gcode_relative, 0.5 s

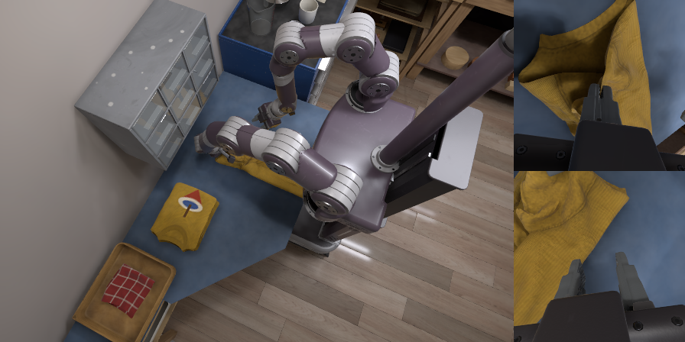R 401 -92 872, 46 15 -88, 72 -65 26, 39. L 480 37 831, -14 -43 -89, -45 -77 45, 3. Base. Camera 164 445 1957, 13 -30 -94, -91 -41 0

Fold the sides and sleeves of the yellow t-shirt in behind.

T1 G91 G1 X-2.1 Y43.7 Z-11.0 A9.5 B1.1 C12.6 S39.3
T2 G91 G1 X1.0 Y1.0 Z1.1 A-2.8 B0.7 C-0.6 S4.1
